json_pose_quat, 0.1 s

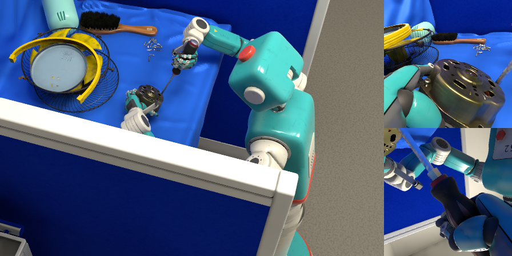R 371 -121 165, 52 76 39, -74 63 -23, 0, tips 9 33 77, 14 31 79, 3 25 76, -8 31 78, -19 31 71. L 434 -63 42, -28 -68 -68, -85 51 -15, 63, tips 10 19 75, 14 -75 79, 2 -76 80, -8 -71 80, -19 -68 68. Camera 67 981 1457, 12 -57 -81, -96 -27 4
{"right": {"position": [0.371, -0.121, 0.165], "rotation": [0.779, -0.319, 0.454, 0.291], "gripper": 0.000, "thumb": [0.009, 0.033, 0.077], "index": [0.014, 0.031, 0.079], "middle": [0.003, 0.025, 0.076], "ring": [-0.008, 0.031, 0.078], "little": [-0.019, 0.031, 0.071]}, "left": {"position": [0.434, -0.063, 0.042], "rotation": [0.309, 0.425, -0.812, 0.255], "gripper": 0.063, "thumb": [0.010, 0.019, 0.075], "index": [0.014, -0.075, 0.079], "middle": [0.002, -0.076, 0.080], "ring": [-0.008, -0.071, 0.080], "little": [-0.019, -0.068, 0.068]}}

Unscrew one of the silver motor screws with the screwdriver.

{"right": {"position": [0.369, -0.120, 0.164], "rotation": [0.768, -0.350, 0.429, 0.321], "thumb": [0.016, 0.054, 0.061], "index": [0.013, 0.013, 0.066], "middle": [0.003, 0.025, 0.077], "ring": [-0.008, 0.032, 0.077], "little": [-0.017, 0.029, 0.070]}, "left": {"position": [0.433, -0.064, 0.040], "rotation": [0.310, 0.424, -0.813, 0.253], "thumb": [0.009, 0.019, 0.074], "index": [0.014, -0.069, 0.081], "middle": [0.002, -0.072, 0.081], "ring": [-0.008, -0.068, 0.080]}}
